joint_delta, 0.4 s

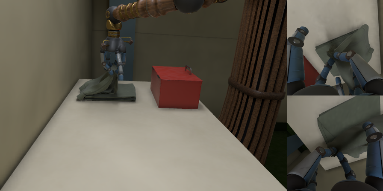R joints 30 78 -100 82 79 -78 33, 759 -125 157, 0 0 -100, 94 35 0, 2, tips 0 -6 177, 116 0 177, 3 16 178, -116 0 177. L joints 28 75 -96 81 76 -81 -105, 756 100 156, 0 0 -100, 93 35 0, 1, tips 0 7 176, 115 0 177, -3 -13 176, -116 0 177. Torso joints 452. Base. Camera 734 1246 418, -12 -94 -32, -99 11 7

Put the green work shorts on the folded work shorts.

R521489475545482514532498t500518487i500500500m497471481r500500499 L520486476544482513532499t500484489i500500500m503525483r500500500 B500500500
